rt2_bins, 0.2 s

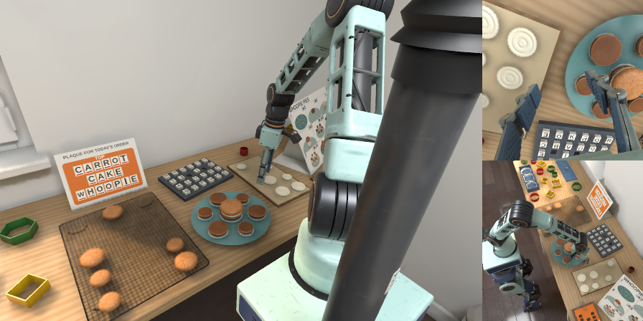R 451 -208 118, 7 8 -99, -58 82 2, 73. Base. Camera -157 360 647, 69 -53 -50, -59 -80 3

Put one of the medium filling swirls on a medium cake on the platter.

0 147 100 117 124 134 108 119 128 128 128
